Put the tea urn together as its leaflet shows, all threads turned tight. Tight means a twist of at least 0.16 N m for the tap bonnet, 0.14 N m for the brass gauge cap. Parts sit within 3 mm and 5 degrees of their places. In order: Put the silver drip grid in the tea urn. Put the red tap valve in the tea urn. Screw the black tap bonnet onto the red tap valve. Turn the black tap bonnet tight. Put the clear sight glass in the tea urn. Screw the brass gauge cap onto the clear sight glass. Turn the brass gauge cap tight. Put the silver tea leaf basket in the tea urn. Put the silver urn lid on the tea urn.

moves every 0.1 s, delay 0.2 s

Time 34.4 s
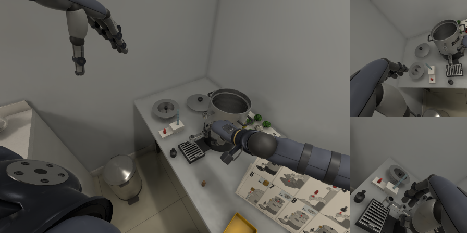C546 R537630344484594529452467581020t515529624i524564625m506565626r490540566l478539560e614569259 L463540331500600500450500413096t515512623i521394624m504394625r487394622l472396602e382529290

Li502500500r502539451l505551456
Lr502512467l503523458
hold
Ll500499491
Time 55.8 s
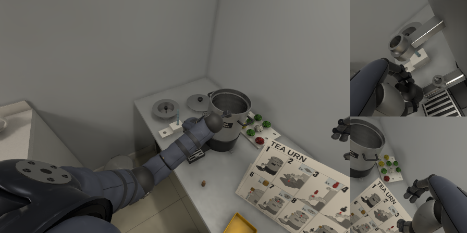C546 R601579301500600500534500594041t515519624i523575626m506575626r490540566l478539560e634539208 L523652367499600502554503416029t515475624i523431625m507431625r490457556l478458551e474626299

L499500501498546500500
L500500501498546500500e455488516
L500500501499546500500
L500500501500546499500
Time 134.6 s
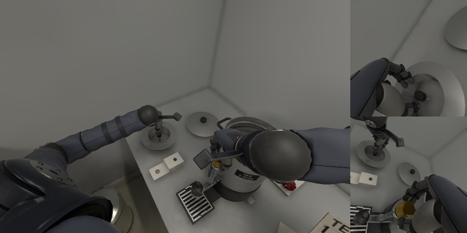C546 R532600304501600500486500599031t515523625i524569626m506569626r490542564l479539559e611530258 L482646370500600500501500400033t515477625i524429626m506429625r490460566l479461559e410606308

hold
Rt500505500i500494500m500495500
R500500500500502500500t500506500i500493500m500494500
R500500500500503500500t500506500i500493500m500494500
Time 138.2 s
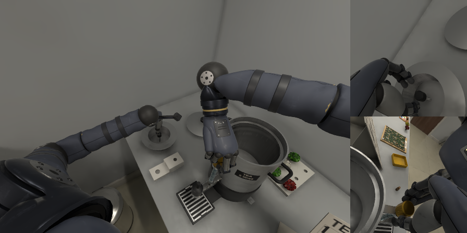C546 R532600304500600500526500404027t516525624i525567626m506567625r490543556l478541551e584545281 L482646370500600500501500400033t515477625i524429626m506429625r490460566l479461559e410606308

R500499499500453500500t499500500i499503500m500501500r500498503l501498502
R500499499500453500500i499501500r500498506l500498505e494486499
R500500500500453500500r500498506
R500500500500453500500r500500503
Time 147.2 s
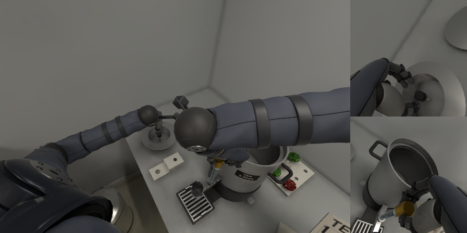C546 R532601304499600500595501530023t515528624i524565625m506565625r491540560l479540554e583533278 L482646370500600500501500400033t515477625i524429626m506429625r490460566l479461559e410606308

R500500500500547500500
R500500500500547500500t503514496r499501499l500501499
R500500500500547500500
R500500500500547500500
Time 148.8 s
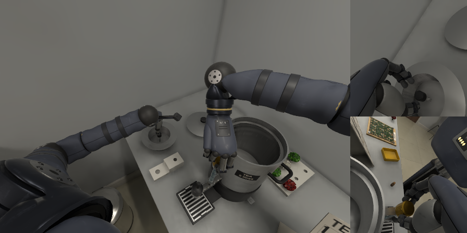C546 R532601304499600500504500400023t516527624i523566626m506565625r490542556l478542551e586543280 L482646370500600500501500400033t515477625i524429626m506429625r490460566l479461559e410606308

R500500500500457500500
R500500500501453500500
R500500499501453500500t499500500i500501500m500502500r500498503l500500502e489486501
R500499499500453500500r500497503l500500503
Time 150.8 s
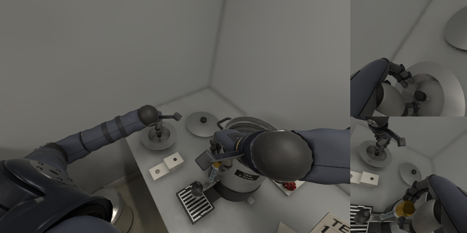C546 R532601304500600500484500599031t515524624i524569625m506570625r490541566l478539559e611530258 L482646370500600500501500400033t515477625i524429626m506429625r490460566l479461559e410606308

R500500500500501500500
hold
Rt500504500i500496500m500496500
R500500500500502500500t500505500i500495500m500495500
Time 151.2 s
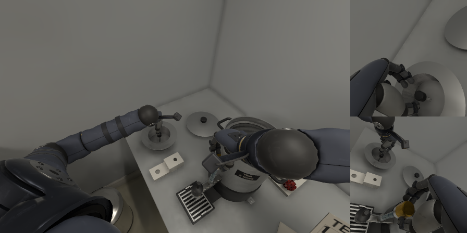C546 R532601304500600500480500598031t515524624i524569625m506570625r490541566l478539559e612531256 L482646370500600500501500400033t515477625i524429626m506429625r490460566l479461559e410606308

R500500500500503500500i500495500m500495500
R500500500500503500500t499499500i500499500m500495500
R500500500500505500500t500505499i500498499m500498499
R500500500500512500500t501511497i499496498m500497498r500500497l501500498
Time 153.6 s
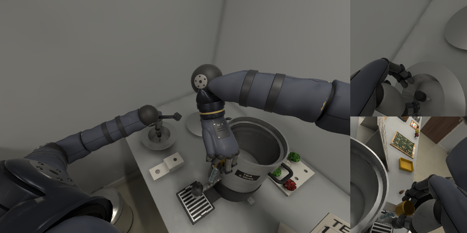C546 R532601304500600500525500403023t515528624i524566625m506565625r490542556l478541551e582542281 L482646370500600500501500400033t515477625i524429626m506429625r490460566l479461559e410606308

hold
hold
R500500500500498501500t502510498i499494499m500496499
R500500499500496500500t500504499i500498499m500498499
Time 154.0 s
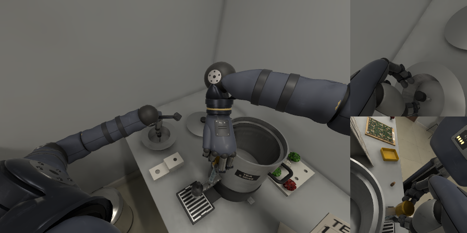C546 R532601304500600500500500400023t515528624i524566625m506565625r490543556l478542551e586543279 L482646370500600500501500400033t515477625i524429626m506429625r490460566l479461559e410606308

R500499499500488500500t500499500i500501500m500501500
R500500500500477500500t500498500i500502500m500502500
R500500500501465500500t500498500i500503500m500504500
R500500500501455500500
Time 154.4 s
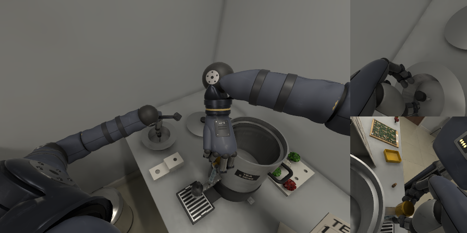C546 R532601304500600499510499400025t516526624i524566625m506565625r490543556l478542551e585543280 L482646370500600500501500400033t515477625i524429626m506429625r490460566l479461559e410606308

R500500500500451500500e486490503
R500500499500451500500r500499502l500500503
R500499499500451499500t499499500i500501500r500498506l501498505
R500499500500451500500r500498504l501497506e500486497
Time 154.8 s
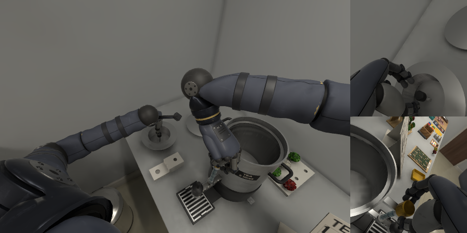C546 R532601304499600500567500426030t516524624i524569625m506569625r490543556l478542551e578541282 L482646370500600500501500400033t515477625i524429626m506429625r490460566l479461559e410606308

R500500500500451500500r500498506l500499503
R501500499500451500500m501501500r500499505l500500502
R500500499500451500500r500499505l500500502
R500500500501451500500r500500502e520486487
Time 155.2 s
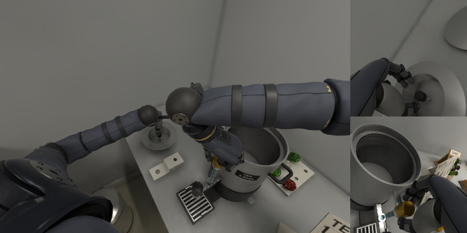C546 R532601304500600500600500493031t515524624i524570625m506569625r490541561l478540556e579535281 L482646370500600500501500400033t515477625i524429626m506429625r490460566l479461559e410606308

R501500500500451500500r500500501e525482482
R501499499500452500500l500500501
R500499499500452501500
R500500500500451501500
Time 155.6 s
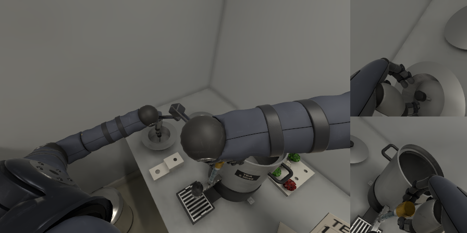C546 R532601304500600500577500564032t515524624i524570625m507570625r490540566l478540558e588529275 L482646370500600500501500400033t515477625i524429626m506429625r490460566l479461559e410606308

R501500500500451500500l501499501
R501500499500453500500
R500500500500461501500e530506473
R500500501500472501500
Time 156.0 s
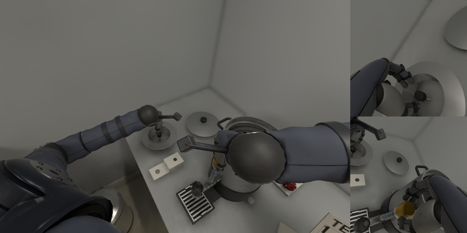C546 R532601304501600500512500599032t515524624i524570625m507570625r490540566l478539559e605529263 L482646370500600500501500400033t515477625i524429626m506429625r490460566l479461559e410606308

R500500501500486501500
hold
hold
hold
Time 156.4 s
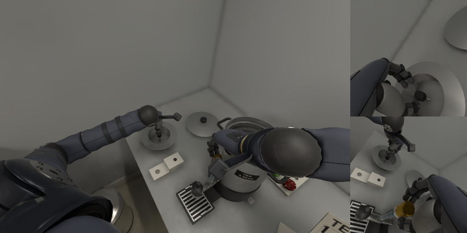C546 R532601304500600500468500595032t515524624i524570625m507570625r490540566l479539560e614531255 L482646370500600500501500400033t515477625i524429626m506429625r490460566l479461559e410606308

Rt500504500i500497500m500496500
Rt500505500i500496500
Rt500505500i500496500m500495500
Rt500499500i500496500m500495500
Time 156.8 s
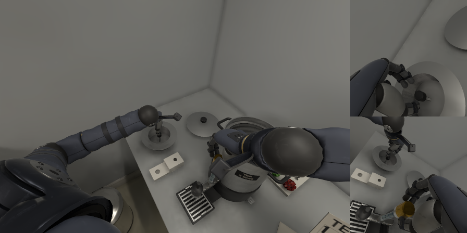C546 R532601304500600500469500595029t515525624i524568625m507568625r490540566l479539560e614531255 L482646370500600500501500400033t515477625i524429626m506429625r490460566l479461559e410606308

Rt500499500i500496500m499500500
Rt500502500i499500500m500499500
Rt501512497i499498499m500496498r500500499l500500499
Rt502520495i499494498m500492497r500500497l500500497
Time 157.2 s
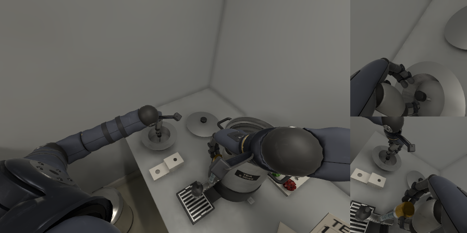C546 R532601304500600500469500595026t515524625i524565625m506566625r490540566l479539560e614531255 L482646370500600500501500400033t515477625i524429626m506429625r490460566l479461559e410606308

R501500500500501500500l501500497
R500500500500510500500t501517495i499493498m499492497r500500497
R500500500500521500500r500500497l501501497
R500500501499534500500
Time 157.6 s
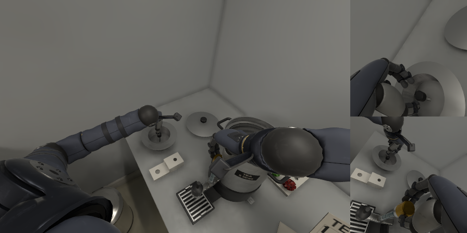C546 R532601304500600500469500595023t515528624i524565625m507566625r490540564l479539557e614531255 L482646370500600500501500400033t515477625i524429626m506429625r490460566l479461559e410606308

R500500501499544500500r500500497e463492530
R500500501500548499500t501516496r500500497l500500498
R500500500500549499500t502518495i499492498m500491497l500500498
R501500500500550499500t502521493i499491497m500490496r500501497l500500498
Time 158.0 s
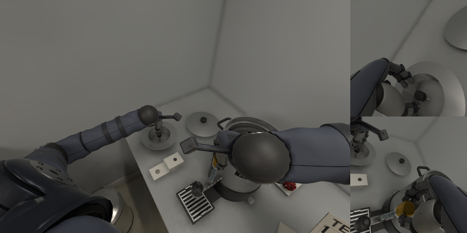C546 R532601304499600499527501596023t515528624i524565625m506566625r491540560l479540554e604529264 L482646370500600500501500400033t515477625i524429626m506429625r490460566l479461559e410606308

R501500500500549499500t502523493i498490497m500489496l500501498e462503522
R500500500499549500500i498490497e470513519
R501500500499549500500r499501499
R501500500500549500500l500501499
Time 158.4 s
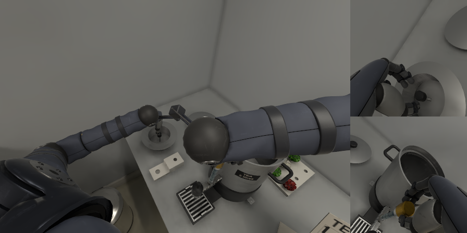C546 R532601304500600500585500552022t515528624i524565625m506565625r491541557l479540552e587529275 L482646370500600500501500400033t515477625i524429626m506429625r490460566l479461559e410606308

R500500499500549500500
R500500499500548500500t503523492r500502499
R500500499499546500500
R500500499499537500500
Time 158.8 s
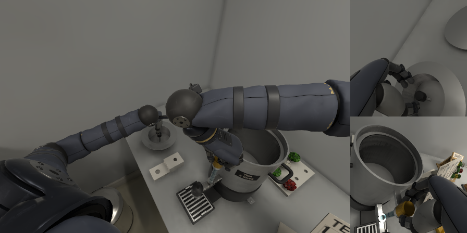C546 R532601304500600500598500479022t514528624i524565625m506565625r490542556l478541551e579536281 L482646370500600500501500400033t515477625i524429626m506429625r490460566l479461559e410606308

R500500499500527500500t504520494i499491498
R500500499501522500500t506522493i498490497m499488495
R500500498500522500500
R500500499500522500500t508522493
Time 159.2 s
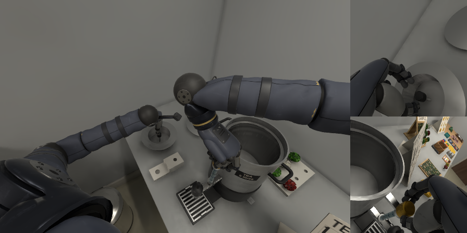C546 R532601304500600500574500433022t511528624i524564625m507566625r490543556l478542551e577540282 L482646370500600500501500400033t515477625i524429626m506429625r490460566l479461559e410606308

R500500499500522501500
R499499498500522501500
R499499499500522500500
R500500500500522500500t510523493
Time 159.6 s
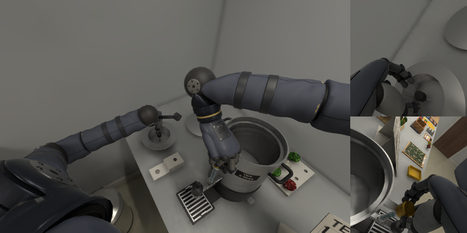C546 R532601304500600499548500412022t511528624i524564625m506566625r490543556l478542551e579542282 L482646370500600500501500400033t515477625i524429626m506429625r490460566l479461559e410606308

R500500500501522500500
R501499500501522500500
R502499500500521500500t512522493i498488496m500491497
R503500500500513500500
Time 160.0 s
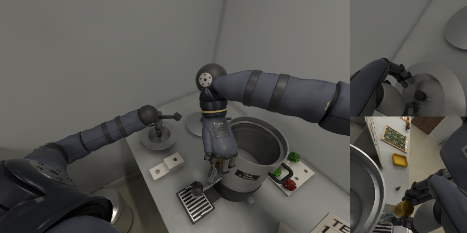C546 R532601304500600500516500401020t510529624i524565625m506563624r490543556l478542551e583543281 L482646370500600500501500400033t515477625i524429626m506429625r490460566l479461559e410606308

Rt514522493i498487496m500494498
hold
hold
R501500500500500500500t515522492
hold
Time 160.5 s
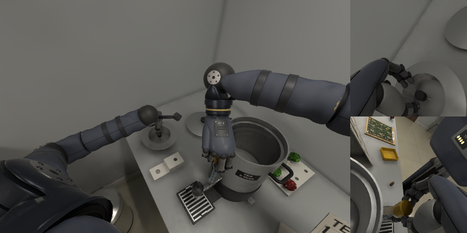C546 R532601304500600499501499400019t510530624i524565625m506562624r490543556l478542551e586544280 L482646370500600500501500400033t515477625i524429626m506429625r490460566l479461559e411606308

hold
Rt514521492i497485495m500497499
R504500499t512519494i497486496m500498499
R505500499501499500500t506509498i499494499m500499500
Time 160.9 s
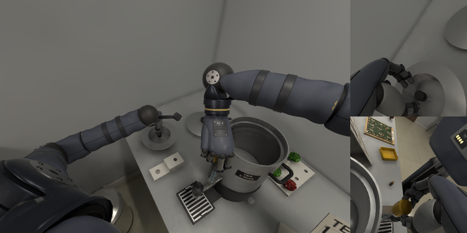C546 R531601304500600499501499400017t512530624i525566625m506559623r490543556l478542551e586544280 L482646370500600500501500400033t515477625i524429626m506429625r490460566l479461559e411606308

R507499500501497500500t499500500i500501500m500501500
R507499500500491500500t500499500i500502500m500502500
R506500500500484500500t501498500i500503500m500503500
R504500501501474500500t502497500i500504500m500503500
R503500501501463499500i500502500
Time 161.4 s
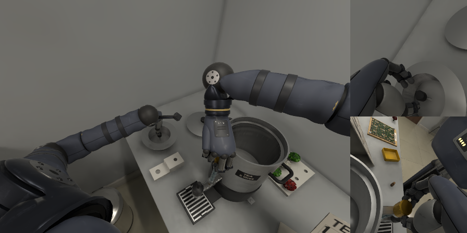C546 R532601304499600499507499400022t510528624i524567626m506562624r490543556l478542551e586544280 L482646370500600500501500400033t515477625i524429626m506429625r490460566l479461559e411606308

R501500500501459499500m500501499
R500500500500458500500t501499500e487491503
R500500500500464500500
R500500500500474499500t500500499
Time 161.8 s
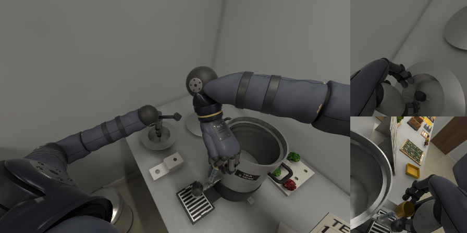C546 R532601304500600500554500416028t512525624i524570626m506566624r490543556l478542551e580542282 L482646370500600500501500400033t515477625i524429626m506429625r490460566l479461559e410606308

R500500500500485500500m501499500 L500499500
hold
R500499500500499500500 L500500500
Rt500500501m500498500
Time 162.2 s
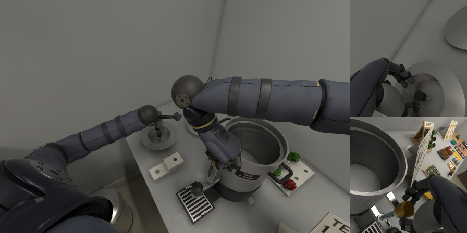C546 R532601304500600499584500445029t512525623i524570626m506566624r490543556l478542551e577539282 L482646370500600500501500400033t515477625i524429626m506429625r490460566l479461559e410606308

R500500500t503499501i499498500m500502501r500498505l500499504
Rt503503501i499494500r500497510l501498509
Rt503504501m500503501
Ri500494500r500499506
